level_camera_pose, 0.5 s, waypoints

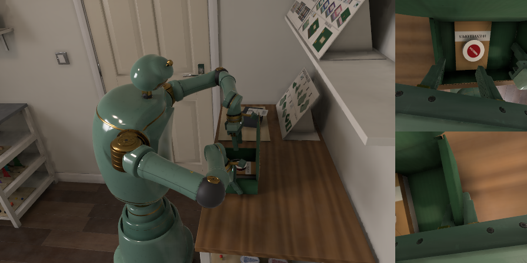R 119 826 896, 46 88 -7, -15 0 -99, 9. L 134 716 1078, 10 99 -11, -38 -6 -92, 57. Base. Camera 845, -4 51 86, 100 7 0
R530706474546588493485500401009 L533679520510599489462494408057 B500500500

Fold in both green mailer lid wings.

R530707474548588493485500401000 L538674536499596472423481439053
